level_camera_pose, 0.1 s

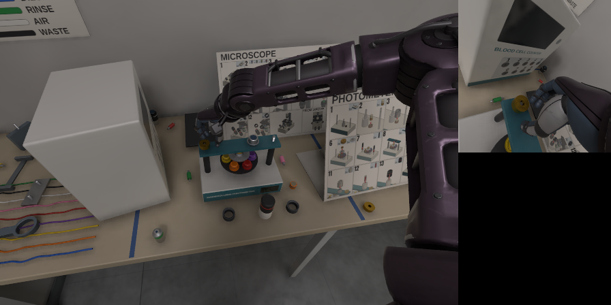R -49 398 407, 0 100 0, -74 0 67, 32, tips 13 16 104, 20 61 105, 5 62 105, -8 34 56, -18 32 50. Base. Head -12 48. Camera 565, 0 74 67, 100 0 0
R488599352500600500426500567032t500500500i500500500m500500500r500500500l500500500 B500500500 E500500

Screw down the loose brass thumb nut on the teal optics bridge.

R481599350500600500426500567032
